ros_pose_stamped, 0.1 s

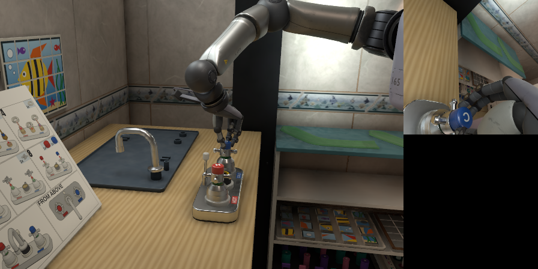R 457 -165 106, -1 -1 -100, -81 -59 1, 16, tips 7 25 103, 22 53 105, 6 54 105, -8 36 47. Base. Camera 626 705 396, -12 -95 -29, -99 12 1
pose: {position: {x: 0.4574, y: -0.1646, z: 0.1058}, orientation: {x: 0.892, y: -0.452, z: -0.002, w: 0.004}}
gripper: {position: 0.0161}
thumb: {thumb_x: 0.0074, thumb_y: 0.0252, thumb_z: 0.1032}
index: {index_x: 0.0219, index_y: 0.0534, index_z: 0.1051}
middle: {middle_x: 0.0062, middle_y: 0.0544, middle_z: 0.1050}
ring: {ring_x: -0.0085, ring_y: 0.0359, ring_z: 0.0467}
base: {forward: 0.0000, left: 0.0000, turn_left: 0.000}

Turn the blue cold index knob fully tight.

pose: {position: {x: 0.4573, y: -0.1651, z: 0.1050}, orientation: {x: 0.808, y: -0.590, z: 0.000, w: -0.001}}
gripper: {position: 0.0011}
thumb: {thumb_x: 0.0194, thumb_y: 0.0529, thumb_z: 0.0914}
index: {index_x: 0.0180, index_y: 0.0384, index_z: 0.0993}
middle: {middle_x: 0.0048, middle_y: 0.0393, middle_z: 0.0980}
ring: {ring_x: -0.0084, ring_y: 0.0356, ring_z: 0.0473}
base: {forward: 0.0001, left: -0.0001, turn_left: 0.000}
